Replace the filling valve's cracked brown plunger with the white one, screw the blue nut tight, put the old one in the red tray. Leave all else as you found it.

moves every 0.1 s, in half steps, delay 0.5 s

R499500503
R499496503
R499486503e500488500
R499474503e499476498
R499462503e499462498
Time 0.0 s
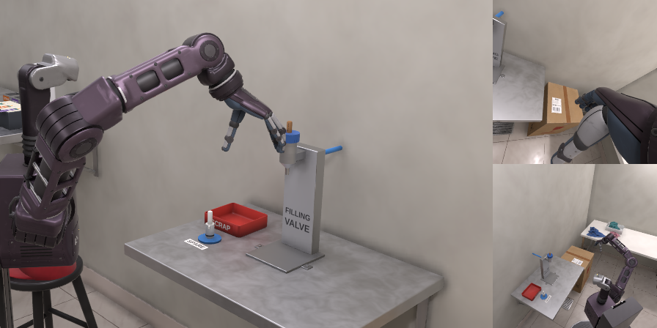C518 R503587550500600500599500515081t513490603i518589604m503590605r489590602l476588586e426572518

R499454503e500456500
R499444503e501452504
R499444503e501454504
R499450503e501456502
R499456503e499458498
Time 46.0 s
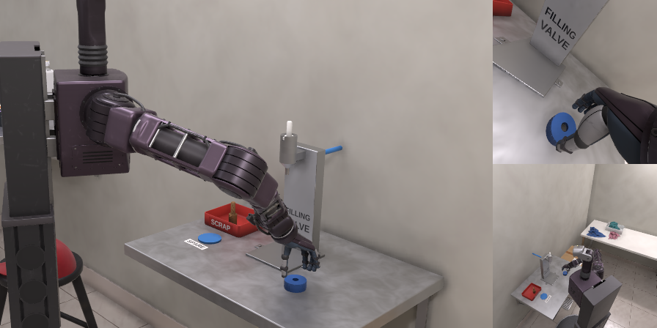C518 R534686621500600500580500560057t513507606i518576607m503578606r489581602l477581589e497603555

hold
Rt500499500
hold
R500498500
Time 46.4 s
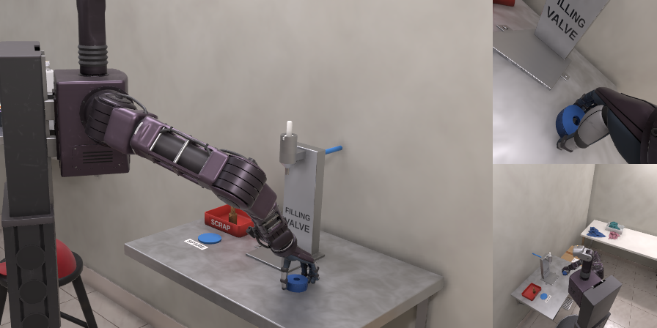C518 R534693621500600500580500561056t513508606i518576606m503577606r489580602l477581589e497607557

hold
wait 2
Rt500511500i500489500m500489500r500489500l500493502
Rl500492502
Rt500510500i500490500m500490500r500490500l500490502
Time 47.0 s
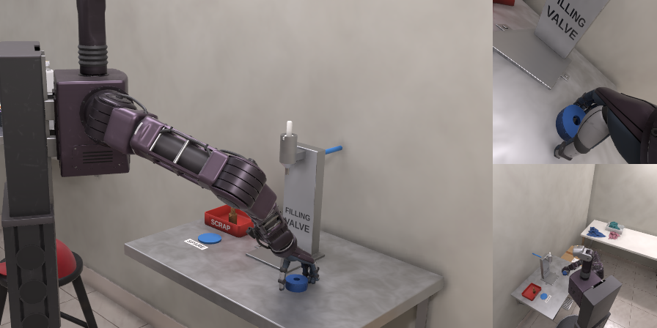C518 R534693621500600500580500561068t513499605i518580606m503580606r489580602l477581589e497607557

R501498502500498500500t500509500i500497500m500498500
Rt501524496i500490499m500495499
Rt503539489i500482497m500491497
R496500501t503539488i499479496m501489497
R496494501500498500500t503538487i499475495m501483496r500496500l500496500
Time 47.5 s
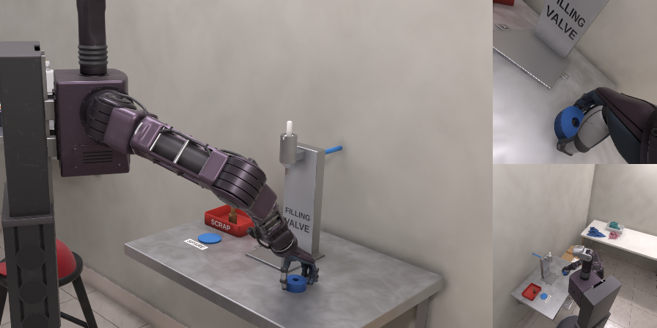C518 R534693620500600500580500560051t513507605i517571606m503571606r489571602l477574591e497607557

R498470501t503533490i499476496m501484497r500495500
R499438503t502527493i499482497m500488498
R498412507500496500500t501519496i499486499m500491499
R496396512500492500500t500514498i499490499m500493499
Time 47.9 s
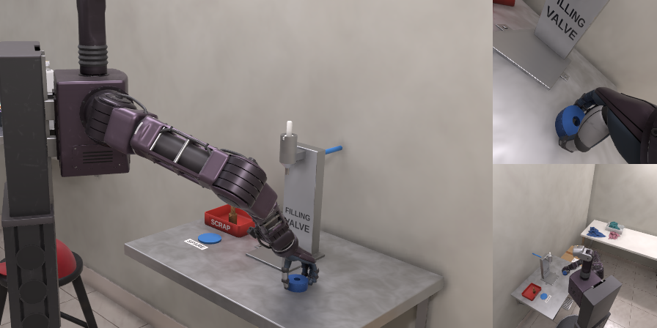C518 R534693621500600500579500561047t513512604i518571605m503572605r489568602l477570592e497607557

R497384516498490501500t500511499i500492500r501499499
R496376520500488500500t500508500i500494500m501495500
R497374522500486500500t500507500i500495500m501496500
R497374522500484500500t500513498i500493499m501494499r500501500
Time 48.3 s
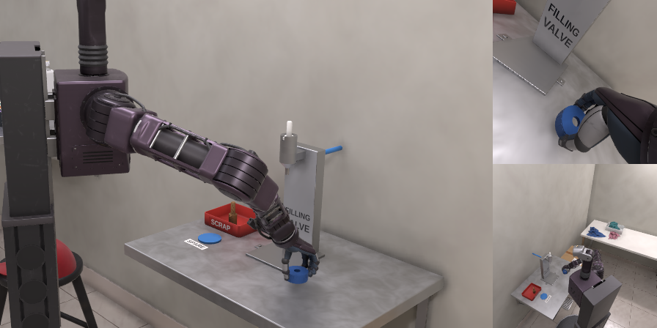C518 R534685621500600500578500562047t513511605i518571605m503571605r489566603l477566592e497603555

R497372522498484501500t501522497i499489499m500492499r499500500
R497372522498486501500t502533492i499483498m500489498r500496500
R495374523500486500500t503536490i499481497m500488498
R495374523500486500500t502532491i499482497l500499500
